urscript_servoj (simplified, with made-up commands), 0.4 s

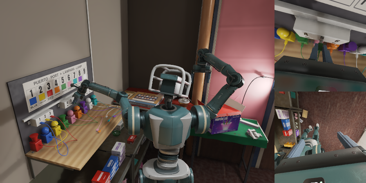R joints 2 143 34 89 -31 112 -152, 303 -286 415, 0 0 -100, 0 -100 0, 110. L joints 95 9 71 74 -81 -73 -14, 446 691 201, 21 56 -80, 94 -35 0, 16. Torso joints 494. Base. Camera -990 238 827, 94 -4 -35, -5 -100 0
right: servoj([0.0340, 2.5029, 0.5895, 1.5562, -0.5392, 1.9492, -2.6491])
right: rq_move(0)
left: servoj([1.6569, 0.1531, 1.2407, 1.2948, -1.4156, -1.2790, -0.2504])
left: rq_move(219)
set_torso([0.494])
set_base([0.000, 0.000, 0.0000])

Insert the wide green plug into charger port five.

right: servoj([0.0300, 2.5085, 0.5917, 1.5536, -0.5368, 1.9479, -2.6479])
left: servoj([1.6549, 0.1919, 1.2469, 1.2384, -1.4088, -1.2673, -0.2306])
left: rq_move(255)
